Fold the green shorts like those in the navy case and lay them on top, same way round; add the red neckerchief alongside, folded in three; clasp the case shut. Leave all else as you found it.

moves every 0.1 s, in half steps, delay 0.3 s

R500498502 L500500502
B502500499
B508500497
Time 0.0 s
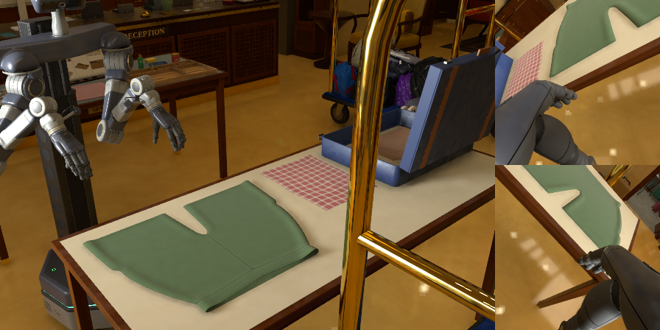C526 R357690633499600500579501439096t515488623i521606624m504606625r487607622l472604602e276688645 L424690685500600500421500561096t515512623i521394624m504394625r487393622l472396602e360695730

R500500502 L500498502 B517500494
B525500491
L504502499 B533500488
B539499486
B545499484
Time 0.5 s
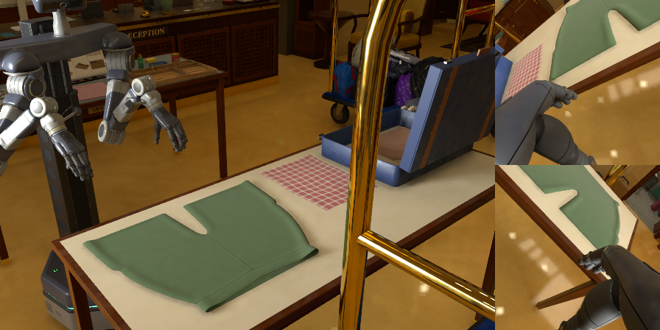C526 R359690630500600500578500438096t515488623i521606624m504606625r487607622l472604602e278688643 L427690681500600500422500562096t515512623i521394624m504394625r487393622l472396602e363695727

B550499482
B555499480
B558499479
B559499478
B560499478
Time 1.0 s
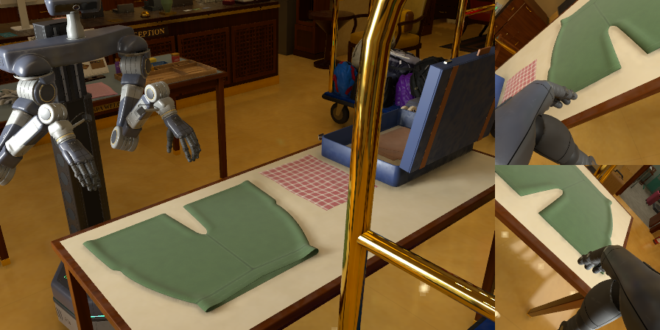C526 R372690612500600500575500433096t515488623i521606624m504606625r487607622l472604602e290688631 L442690659500600500425500567096t515512623i521394624m504394625r487393622l472396602e380695710

B560499478
B559499479
B557499480
B553499481
B548499482
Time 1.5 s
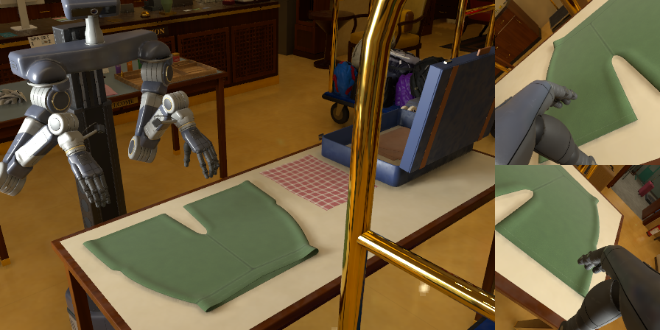C526 R386690586499600500569501427096t515488623i521606624m504606625r487607622l472604602e306688613 L461690627500600500431500573096t515512623i521394624m504394625r487393622l472396602e402695684

B543499484
B537499487
B529500490
B521500492
B514500495
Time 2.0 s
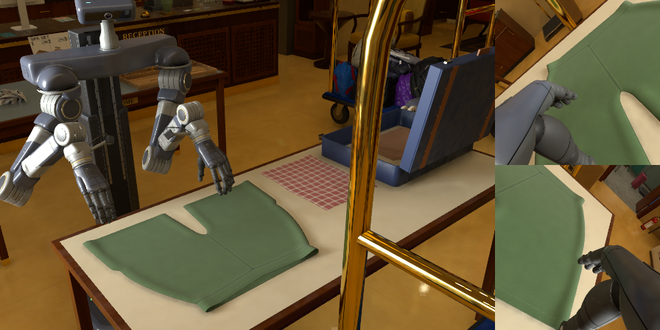C526 R396690564499600500564501423096t515488623i521606624m504606625r487607622l472604602e319688596 L473690600500600500437500577096t515512623i521394624m504394625r487393622l472396602e420695660

hold
hold
hold
hold
hold
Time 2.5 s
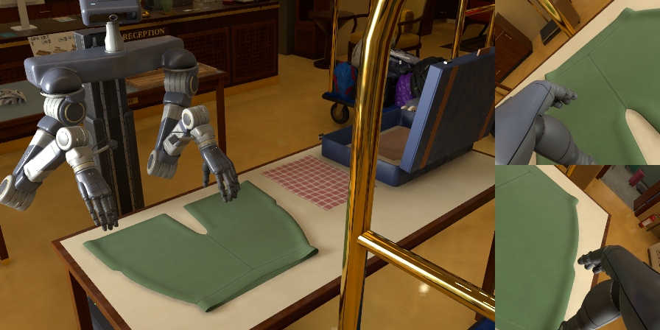C526 R399690558499600501562501422096t515488623i521606624m504606625r487607622l472604602e323688589 L477690592500600500438500579096t515512623i521394624m504394625r487393622l472396602e426695651

L515490514500496500500
L528474530500490502500
L545460545498484502500
L557452557498480502500
L560448562498480502500
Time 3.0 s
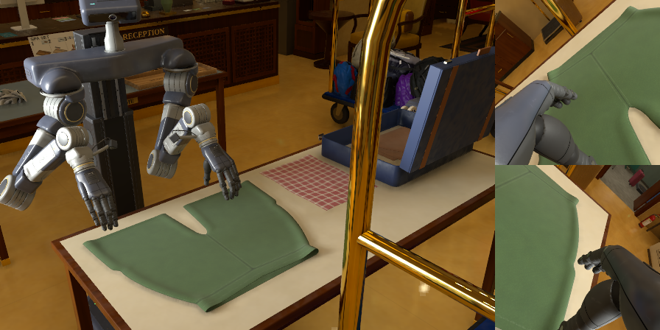C526 R399690558499600501562501422096t515488623i521606624m504606625r487607622l472604602e323688589 L479689594500600500436500577096t515512623i521394624m504394625r487393622l472396602e426694651

L560448562498480502500e524454441
L562450564500478502500e512436433
L561452566500478502500e510422429
L559454567498478502500e518416432
L559456569500480502500e543426446
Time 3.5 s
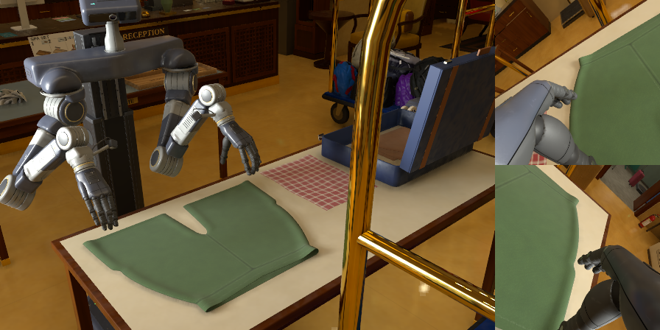C526 R399690558500600500562501422096t515488623i521606624m504606625r487607622l472604602e323688589 L495675609497600498423499564096t515512623i521394624m504394625r487393622l472396602e432686638

L561456568500480502500e567442464
L561456570498478502500e579450476
L559458571498478502500e583454485
L558460573500478502500e582454491
L558462573500478502500
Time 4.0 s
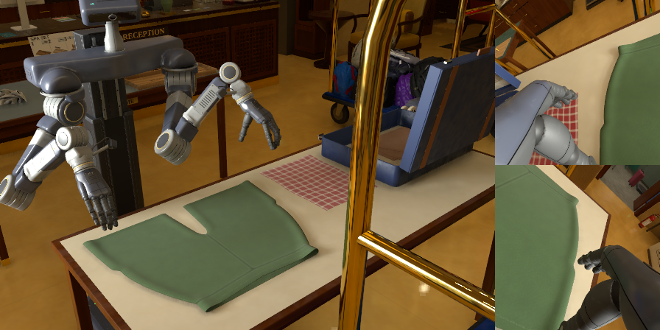C526 R399690558500600500562501422096t515488623i521606624m504606625r487607622l472604602e323688590 L511663627495600497412497547096t515512623i521394624m504394625r487393622l472396602e442666622

L558462573500478502500
L556464575498478502500
L556468577498478502500
L556470577498476500500
L555470578496476501500
